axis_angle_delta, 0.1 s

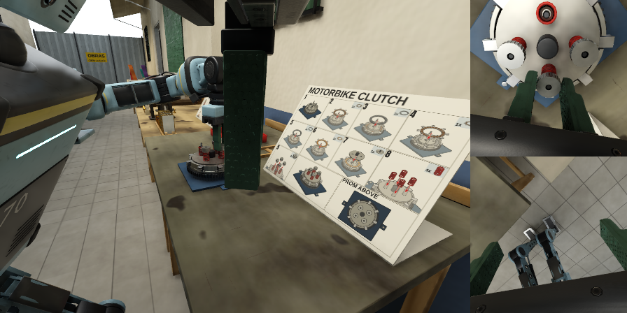R 398 -338 253, 0 0 -100, -35 -94 0, 110. L 487 226 97, 0 0 -100, 74 68 0, 26. Base. Camera 389 -398 307, 21 91 -36, 98 -22 1

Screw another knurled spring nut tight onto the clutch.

right position: 0.0 0.0 0.0
left rotation: -0.03 -0.01 -1.00 0.7; gripper: 3.4
base: 0.0 0.0 0.0
